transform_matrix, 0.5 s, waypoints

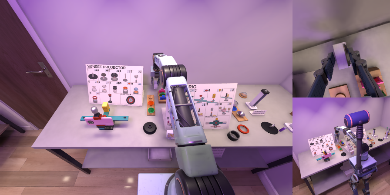R 793 55 62, 28 -1 -96, -4 -100 0, 37. Base. Head 0 46. Camera 1 135 695, 70 0 -72, 0 -100 0
matrix: 0.961 -0.037 0.275 0.793 -0.037 -0.999 -0.006 0.055 0.275 -0.005 -0.961 0.062; gripper: 0.037
base: 0.000 0.000 0.000
head: 0.000 0.799

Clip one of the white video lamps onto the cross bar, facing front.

gripper: 0.000
